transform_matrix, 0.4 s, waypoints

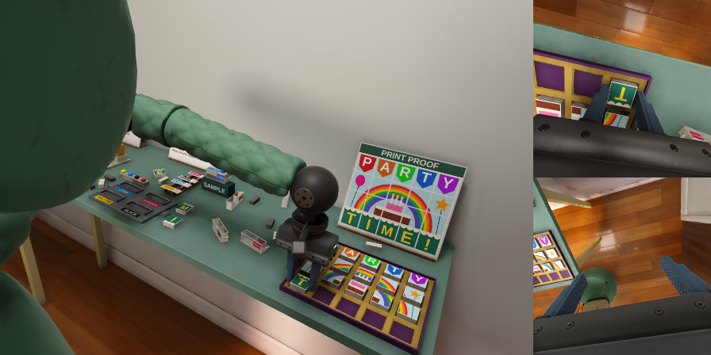R 697 -507 294, 0 0 -100, 0 -100 0, 110. L 589 -11 21, 0 -1 -100, 0 100 -1, 38. Base. Camera 56 -213 511, 79 45 -42, 52 -85 7
right matrix: 1.000 0.000 -0.002 0.697 0.000 -1.000 0.003 -0.507 -0.002 -0.003 -1.000 0.294; gripper: 0.110
left matrix: -1.000 -0.001 -0.004 0.589 -0.001 1.000 -0.009 -0.011 0.004 -0.009 -1.000 0.021; gripper: 0.038
base: 0.000 0.000 0.000

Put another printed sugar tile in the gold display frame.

right matrix: 1.000 0.000 -0.002 0.698 0.000 -1.000 0.003 -0.508 -0.002 -0.003 -1.000 0.293
left matrix: -1.000 -0.003 -0.004 0.590 -0.003 1.000 -0.003 -0.007 0.004 -0.003 -1.000 0.045; gripper: 0.039
